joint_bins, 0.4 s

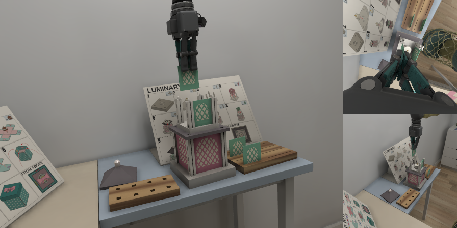R joints 130 20 73 92 127 88 -25, 687 60 330, 0 0 -100, -100 0 0, 1. Torso joints 496. Camera 29 365 335, 92 -33 -20, -36 -93 -10

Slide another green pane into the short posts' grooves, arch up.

127 127 128 129 127 126 129 0 128
